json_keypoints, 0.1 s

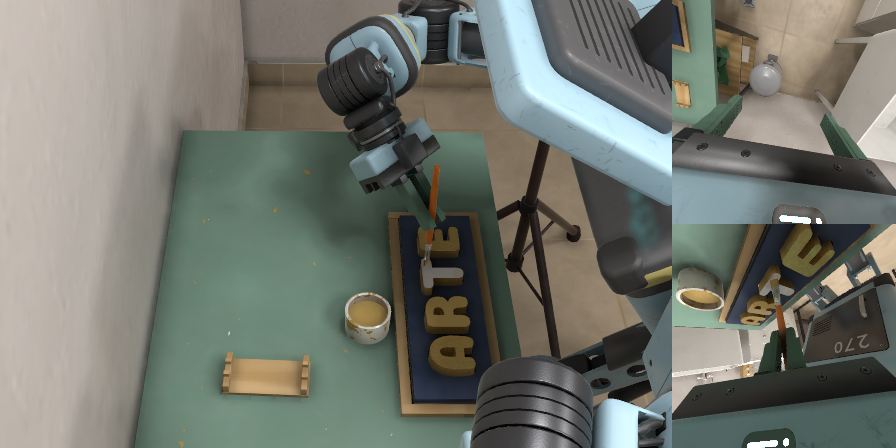R 363 -83 128, -51 52 -69, -72 -70 1, 9. L 395 478 330, 0 0 -100, 0 100 0, 110. Base. Camera 525 749 1016, -3 -68 -73, -100 2 2
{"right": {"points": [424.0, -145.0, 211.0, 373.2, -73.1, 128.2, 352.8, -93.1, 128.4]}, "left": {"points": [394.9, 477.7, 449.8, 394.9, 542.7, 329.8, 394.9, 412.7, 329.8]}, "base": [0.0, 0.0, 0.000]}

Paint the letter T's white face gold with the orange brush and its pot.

{"right": {"points": [420.1, -149.7, 210.1, 366.1, -81.1, 127.2, 351.8, -95.1, 127.4]}, "left": {"points": [394.9, 477.5, 449.9, 394.9, 542.5, 329.9, 394.9, 412.5, 329.9]}, "base": [-0.2, 0.2, 0.000]}
